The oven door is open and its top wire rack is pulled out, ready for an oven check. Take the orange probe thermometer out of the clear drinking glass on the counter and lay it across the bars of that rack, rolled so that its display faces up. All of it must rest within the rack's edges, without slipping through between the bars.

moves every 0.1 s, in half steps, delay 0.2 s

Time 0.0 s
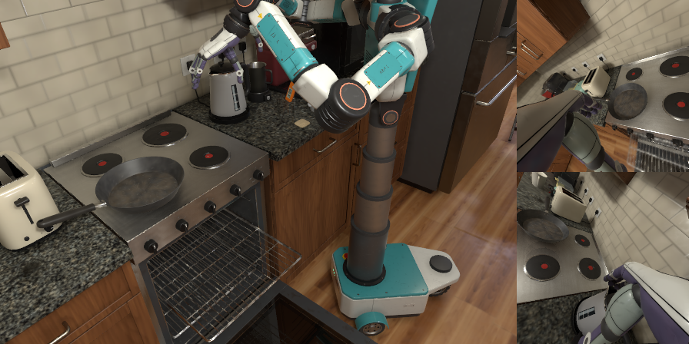C535 R480612608500600500400500496093t515490622i521603619m504605623r487605619l472601598e540598676 L468593490500600500600500503093t515510622i521397619m504395623r487394619l472398598e541597449

hold
R500496500 L504504509504502499500t500496500i500503501m500504500r500504500l500502501
R500490500 L511512522512506499500t500493500i500506502m500507500r500507500l500505503
R500484500 L518522537518512497500t500490500i500509503m500510500r500510500l500507504
R503476500 L524530549525514496500t500489500i500510503m500511500r500511500l500506503
R503470500 L528534557529516496500t500489500i500511502m500511500r500511500l501507503
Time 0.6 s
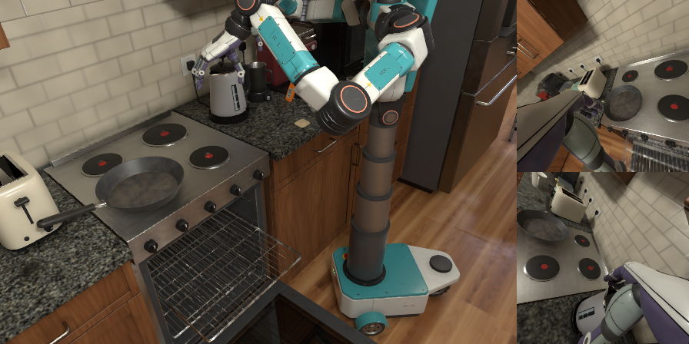C535 R480610608500600500400500496093t515490622i521603619m504605623r487605619l472601598e539598675 L471596495502600508600499498086t515503622i521402621m504401623r488401620l472403601e543600448

R502468499 L528536561531518494500t500488500i500511501m500511500r500511500l501508503
R500468500 L528538564534520495500t500496500i500502500m500501500r500505500l500506502
R500470500 L528540564534520495500t501483499i500508501m500504500r500504500l500505502
R500474500 L530540563534518495500t500504500i500503500r500501500l500499500
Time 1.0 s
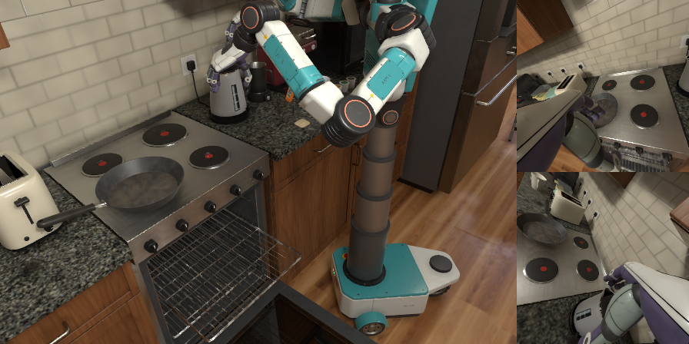C535 R480603608500600500400500496093t515490622i521603619m504605623r487605619l472601598e537595674 L477604509508595530599497484062t515491622i521414623m504413623r488414620l472412604e546610449

R501482502 L530540563532518493500t500502500m500505500r500503500l500501500
R502490499 L528540564532518493500t499504500r500502500l500502501
R502496499 L528542564534518495500t500487498i500504500m500504499
L529542566534520495500t500500499i500499500m500501500l500497499
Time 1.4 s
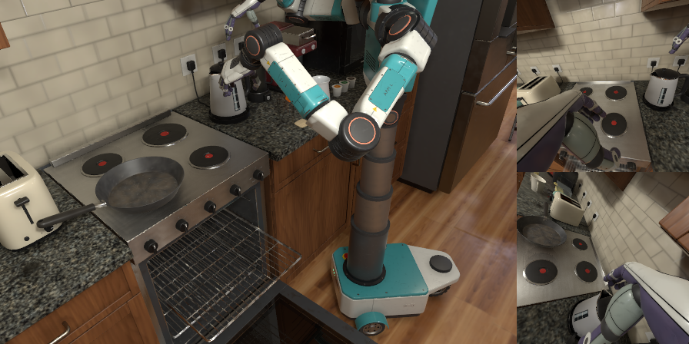C535 R480599608500600500400500496093t515490622i521603619m504605623r487605619l472601598e535593673 L483613524517584551595498470058t515490622i521417623m504416623r488416620l472413605e551622452

L529540566532520496500t500499500i500501500l500499500
L528542564532518496500t500505501i500498500l500501500
L528542567532518493500i500499500m500499500
L528542567532518493500
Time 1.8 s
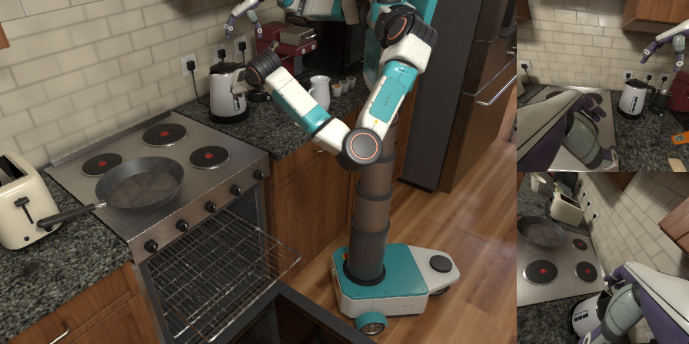C535 R480599608500600500400500496093t515490622i521603619m504605623r487605619l472601598e535593673 L490622539529568567590505456054t515487622i521418623m504417623r488416620l472413605e556635458

L529542566534518495500
L529542566534518495500
L528542567531518494500
L529542568531518494500
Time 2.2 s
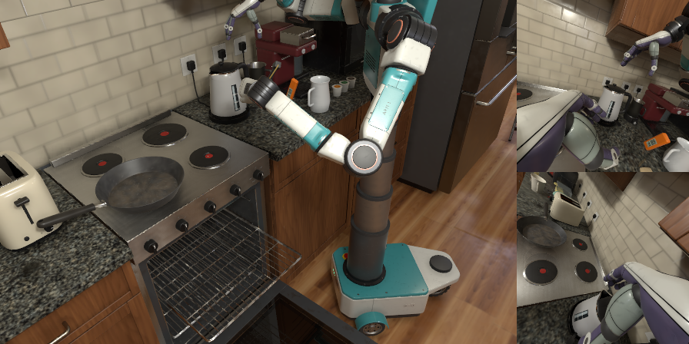C535 R480599608500600500400500496093t515490622i521603619m504605623r487605619l472601598e535593673 L497630554542548577583513446055t515488622i521417623m504417623r488416620l472415605e561647469

L529544568532520496500
L528542567532520496500
L528540567531518494500
L527538562528516494500
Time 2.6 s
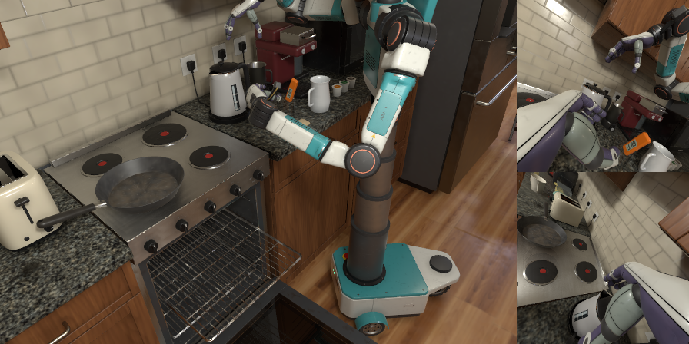C535 R480599608500600500400500496093t515490622i521603619m504605623r487605619l472601598e535593673 L503639570555527579575525439056t515488622i521417623m504417623r488416620l472415605e565657484

L524534555526514495500
L519528546522512496500e499508538
L515522536516510498500e490500517
L508514521510506500500e490498507
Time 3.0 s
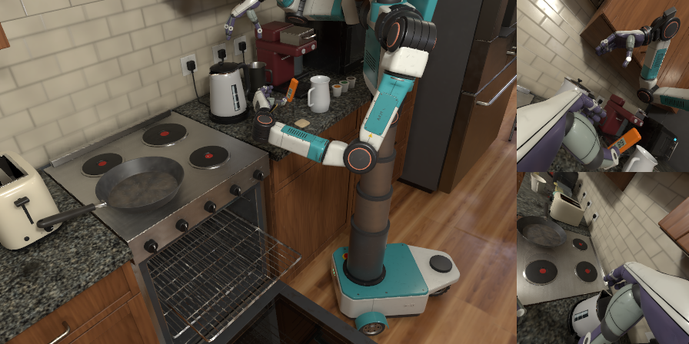C535 R480599608500600500400500496093t515490622i521603619m504605623r487605619l472601598e535593673 L509646582564509576569535437056t515488622i521417623m504417623r488416620l472415605e567661497

L504506509
hold
hold
L503498500
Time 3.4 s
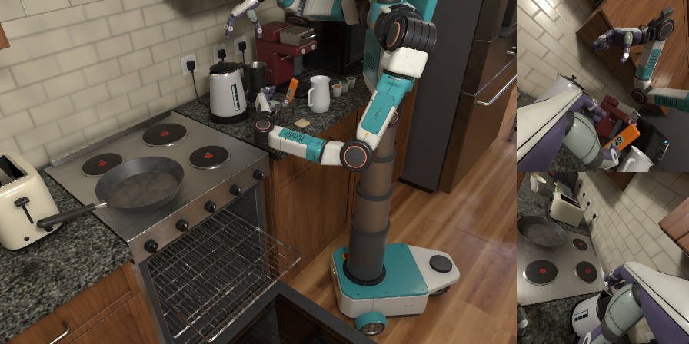C535 R480599608500600500400500496093t515490622i521603619m504605623r487605619l472601598e535593673 L510648585567506574568537437056t515488622i521417623m504417623r488416620l472415605e566661499

L511496512e501498492
L524496525e502498486
L534496535e509504496
L540496543500500497500t500498500i500502500m500502500r500501500l500496499e519510508
L541496544t500495500i500506500m500505500r500505500l500499500
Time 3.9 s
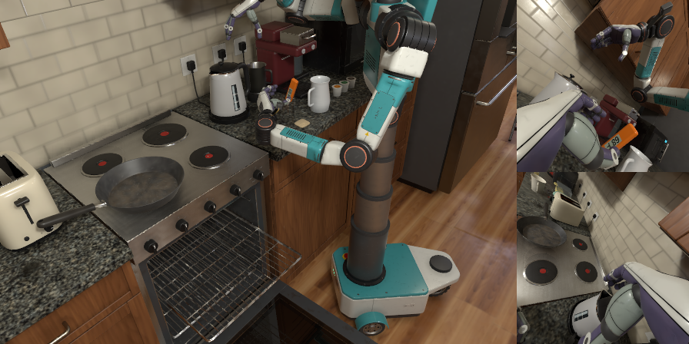C535 R480599608500600500400500496093t515490622i521603619m504605623r487605619l472601598e535593673 L513647589567506574568537437056t515488622i521417623m504417623r488416620l472415605e567661497

L536500538t500491500i500509500m500509500r500508500l500503501
L526502528t500490500i500511500m500510500r500511500l501508502
L520500520t500492500i500505500m500505500r500505500l501509502
L511500512i500504500m500505500r500505500l500510502
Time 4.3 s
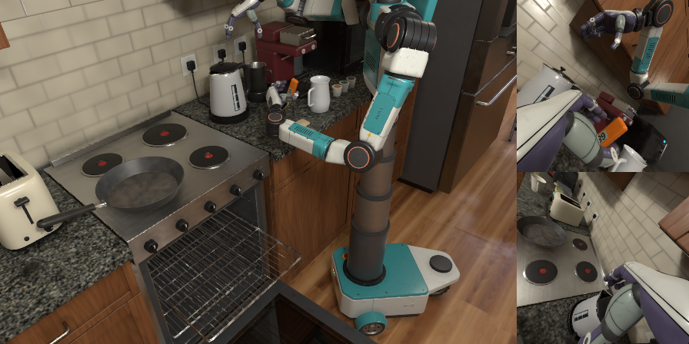C535 R480599608500600500400500496093t515490622i521603619m504605623r487605619l472601598e535593673 L521647598567505574568537437043t515482622i521424623m504423623r488422620l472415606e571663500

Lt500501500i499500500m500501500r500503500l500508501
Lt500496498i500507499m500506499
Lt500500499i500501500m500501500l500501500
Lt500495499i500502500m500501500r500503500l500503500
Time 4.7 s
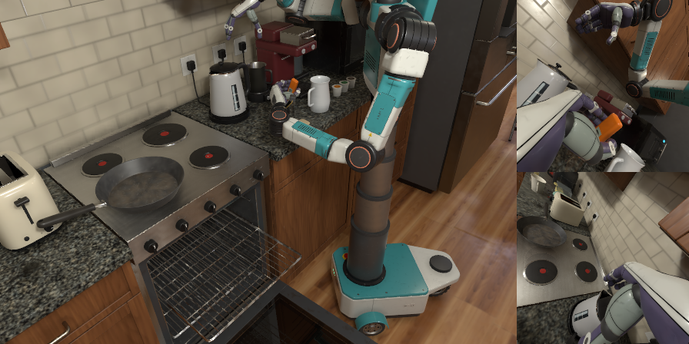C535 R480599608500600500400500496093t515490622i521603619m504605623r487605619l472601598e535593673 L523647600567505574568537437033t515477622i521429623m504429623r488429620l472427608e572663501

Lt501485496i500507499m500503499r500505500l500505500
Lt503471489i499516496m500508497r500505500
Lt504465483i499521494m500511496r500504500l500504500
L502496499r500508498
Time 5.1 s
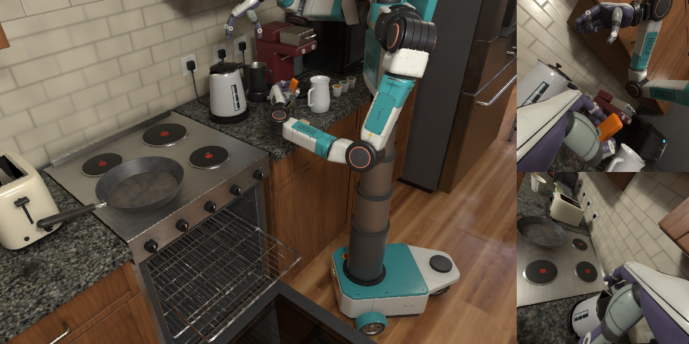C535 R480599608500600500400500496093t515490622i521603619m504605623r487605619l472601598e535593673 L523647600567505574568537437024t515471621i521432623m504431622r488432620l472431608e572663501

L502482499i500522493m501511497r501510497l500502500
L503466498t504468484i500523493
L503446498r501508498
L505430496t502469485i499522494m500509497r500506498
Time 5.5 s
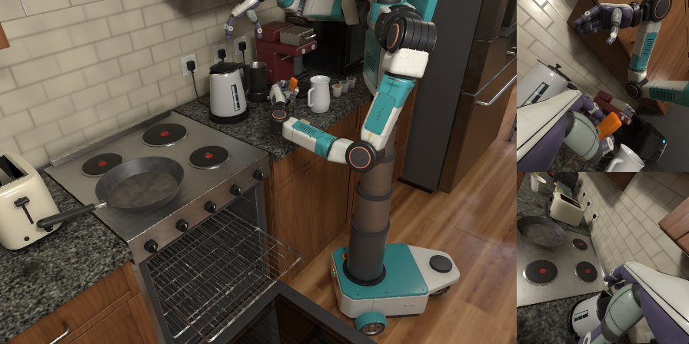C535 R480599608500600500400500496093t515490622i521603619m504605623r487605619l472601598e535593673 L523644600567505574568537437022t517469620i521432623m504433622r487434620l472434608e571663500

L506416495t501471487i499520494m500508497r500505499
L506410495t500473488i500519495m500507497
L506412495t500475490i500518496m500507498r501504499
L506420495t499477490i500516496m500506498
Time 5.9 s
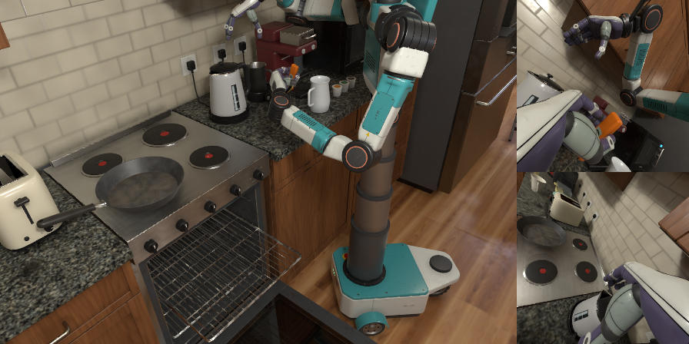C535 R480599608500600500400500496093t515490622i521603619m504605623r487605619l472601598e535593673 L524628599567505574568536437022t517470621i520432623m504433622r487435619l472434608e566661497

L505432496t499478491
L503446498t499479492i500515496m500505498r500504499
L503468498t499480493i500514497
Li500513497
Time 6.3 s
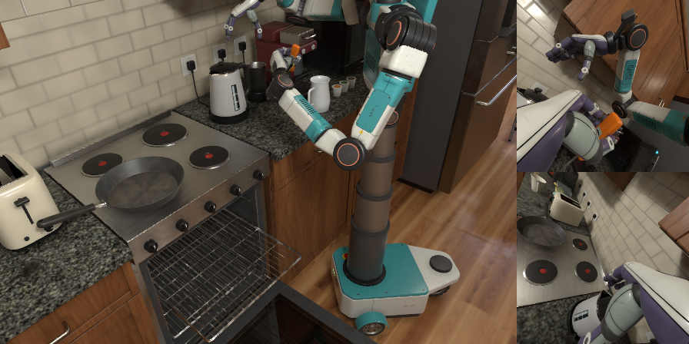C535 R480599608500600500400500496093t515490622i521603619m504605623r487605619l472601598e535593673 L525612598567505574568536437022t517470621i520433623m504433622r488434620l472434608e559657495

Lt499479492
Lm501504499
L500500497
L500502477494498505500t499477490i500514496m501505498
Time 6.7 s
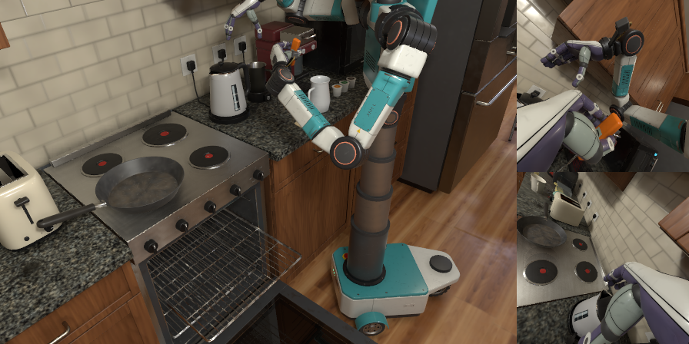C535 R480599608500600500400500496093t515490622i521603619m504605623r487605619l472601598e535593673 L525610598567505574568536437023t516471621i521433623m504433622r487434620l472434608e559657494

L502506453487496510500
L503512428480496513500e502472419
L504514412475496516500t501474489i499516496m500506498r501506498
L504514402473494518500t501472488i499517496m500507498
